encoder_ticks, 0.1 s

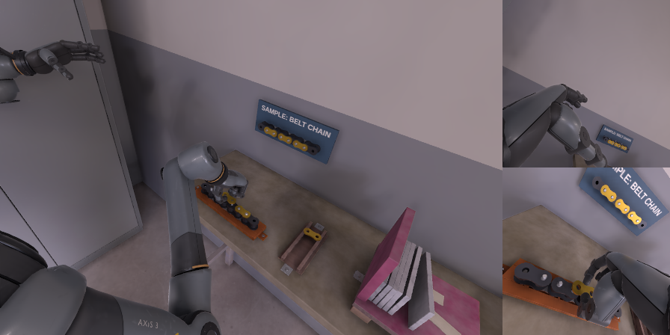R joints 8 36 -13 117 5 -96 61, 538 -345 56, 0 -1 -100, 77 -64 0, 7, tips 17 29 108, 25 59 109, 6 45 63, -14 43 56. L joints 46 73 -47 97 8 27 139, 628 126 365, -3 -98 -19, -92 10 -39, 96, tips 17 13 122, 29 -106 123, 6 -107 125, -18 -107 121. Torso joints 647. Base. Camera 33 -461 568, 80 10 -60, 20 -97 10
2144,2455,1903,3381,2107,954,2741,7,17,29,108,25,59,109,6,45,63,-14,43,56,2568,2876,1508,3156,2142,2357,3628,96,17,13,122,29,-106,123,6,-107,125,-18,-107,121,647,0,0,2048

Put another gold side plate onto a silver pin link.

2147,2456,1900,3377,2110,951,2737,0,18,35,106,25,52,106,6,45,63,-13,43,56,2568,2876,1508,3157,2142,2357,3628,96,17,13,122,29,-106,124,6,-107,125,-18,-107,121,647,0,0,2048
